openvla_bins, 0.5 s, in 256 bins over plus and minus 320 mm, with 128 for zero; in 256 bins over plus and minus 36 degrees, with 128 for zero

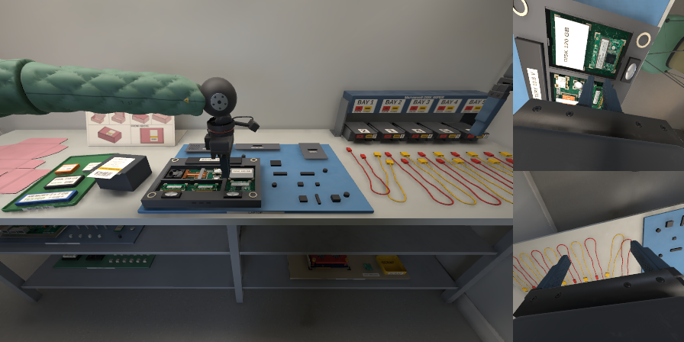R 509 -84 397, 0 83 56, -100 0 0, 110. L -89 1 577, 1 83 55, 0 55 -83, 17. Head 0 33. Camera 1256, 0 -83 -56

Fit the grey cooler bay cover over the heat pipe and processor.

128 128 128 128 128 128 255 108 99 170 128 128 128 39 128 128
